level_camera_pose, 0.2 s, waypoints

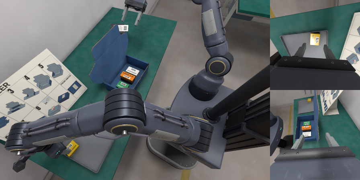R -36 440 700, -38 64 -67, -87 0 49, 75. L -325 610 71, 0 100 0, -81 0 59, 62. Base. Camera 711, -1 87 50, 100 1 0
R491610425462564433413500549075 L419653268500600500419500559062 B500500500

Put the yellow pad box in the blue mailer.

hold
